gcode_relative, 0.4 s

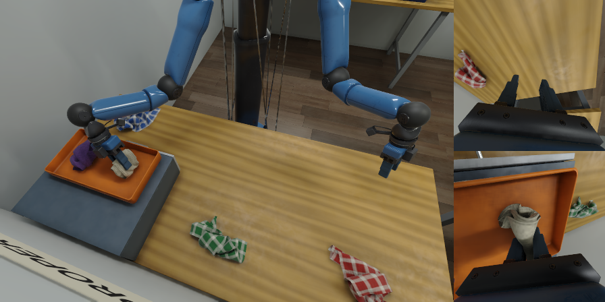R 441 -599 176, 36 24 -90, 37 85 38, 18. L 629 325 172, 30 6 -95, -43 90 -8, 44. Base. Camera 900 -262 885, -54 5 -84, 16 99 -4

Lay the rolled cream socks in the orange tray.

T1 G91 G1 X2.2 Y2.4 Z-9.9 A3.7 B-1.3 C1.0 S13.2
